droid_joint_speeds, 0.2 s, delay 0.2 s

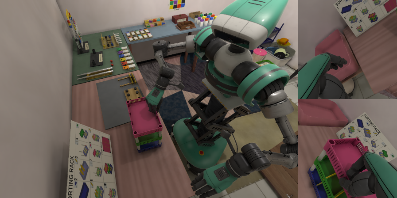R joints 81 34 -74 115 51 -72 48, 485 22 226, 5 5 -100, 85 52 7, 0, tips 22 42 123, 16 54 126, 5 48 123, -10 42 56, -21 38 55. L joints -5 57 34 123 62 -85 12, 426 418 236, 0 -1 -100, -100 1 0, 96, tips 15 12 123, 21 -106 124, 4 -106 125, -13 -107 122, -28 -104 102. Torso joints 247. Base. Camera 668 486 907, -20 -62 -76, -94 35 -4

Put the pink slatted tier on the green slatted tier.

[0.00, 0.00, 0.00, 0.01, 0.00, 0.00, 0.00, 0.97, -0.006, -0.020, 0.001, -0.004, 0.026, 0.001, 0.000, 0.021, 0.002, 0.000, -0.003, 0.006, 0.000, 0.000, 0.000, 0.00, 0.00, 0.01, 0.01, 0.00, 0.00, 0.00, 0.00, 0.000, 0.000, 0.000, 0.000, 0.000, 0.000, 0.000, 0.000, 0.000, 0.000, 0.000, 0.000, 0.000, 0.000, 0.000, 0.000, 0.000, 0.000, 0.00]
